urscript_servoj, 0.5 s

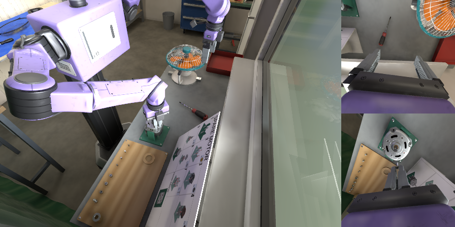R joints 103 37 61 108 -63 -80 126, 459 -129 140, -1 -1 -100, 60 80 -1, 8. L joints 151 0 2 93 17 -68 21, 537 238 311, 0 0 -100, 0 100 0, 94. Torso joints 828. Base. Camera 721 -513 755, -29 58 -76, 89 46 1
servoj([1.7995, 0.6535, 1.0659, 1.8814, -1.0961, -1.3974, 2.2023]) # right
rq_move(233) # right
servoj([2.6291, 0.0065, 0.0328, 1.6208, 0.2972, -1.1825, 0.3641]) # left
rq_move(0) # left
set_torso([0.828])
set_base([0.000, 0.000, 0.0000])

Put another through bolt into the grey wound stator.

servoj([1.7418, 0.6234, 1.0419, 1.8486, -1.1765, -1.3191, 2.1937]) # right
rq_move(255) # right
servoj([2.6274, 0.0079, 0.0325, 1.6196, 0.2972, -1.1825, 0.3630]) # left
set_base([0.000, 0.000, -0.0003])
